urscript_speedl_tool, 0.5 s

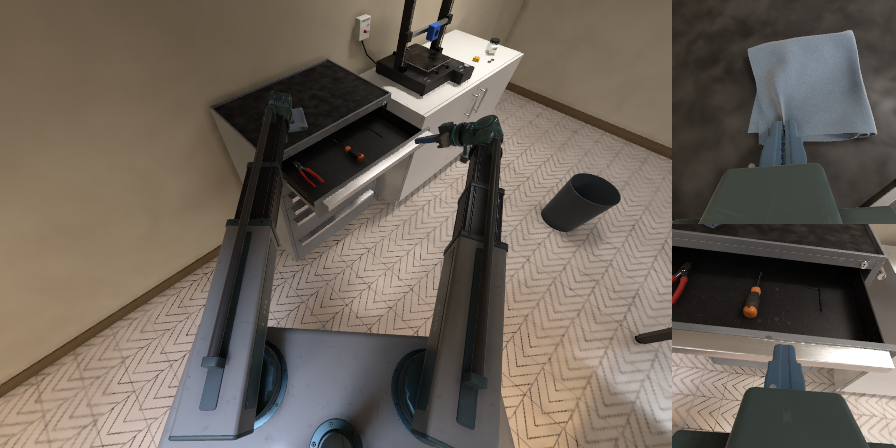R 294 593 757, -54 60 60, 74 -1 67, 0. L -208 637 892, -15 78 61, 97 1 23, 2. Camera 766, 0 83 56, 100 0 0

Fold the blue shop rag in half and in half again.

speedl(in_tool([0.000, 0.000, 0.000, 0.00, 0.00, 0.00]), a=5) # right
rq_move(255) # right
speedl(in_tool([0.001, -0.027, 0.005, 0.00, 0.00, 0.00]), a=5) # left
rq_move(179) # left
